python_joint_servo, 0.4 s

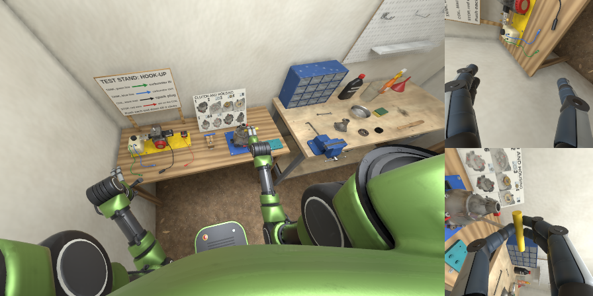R joints 6 -8 113 -2 -66 1, 607 -284 1142, 97 -13 -20, 20 -1 98, 7, tips 0 -12 144, 12 11 146, -12 12 146. L joints 26 -15 134 0 -109 0, 425 385 1148, 69 33 -65, -58 -28 -76, 126, tips 0 75 145, 12 -74 147, -12 -74 147. Torso joints 842. Base. Head -12 58. Camera 99 -14 1834, 52 -11 -85, -21 -98 0
right.servo_j([0.109, -0.144, 1.964, -0.029, -1.147, 0.014])
right.gripper.move(0.007)
right.move_thumb(0.000, -0.012, 0.144)
right.move_index(0.012, 0.011, 0.146)
right.move_middle(-0.012, 0.012, 0.146)
left.servo_j([0.446, -0.264, 2.345, 0.001, -1.909, 0.001])
left.gripper.move(0.126)
left.move_thumb(0.000, 0.075, 0.145)
left.move_index(0.012, -0.074, 0.147)
left.move_middle(-0.012, -0.074, 0.147)
torso.move(0.842)
base.move(0.000, 0.000, 0.000)
head.move(-0.208, 1.014)

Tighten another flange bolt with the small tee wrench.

right.servo_j([0.108, -0.146, 1.952, -0.030, -1.131, 0.016])
right.gripper.move(0.000)
right.move_thumb(0.000, 0.010, 0.133)
right.move_index(0.012, -0.010, 0.136)
right.move_middle(-0.012, -0.014, 0.133)
left.servo_j([0.447, -0.265, 2.346, 0.001, -1.909, 0.000])
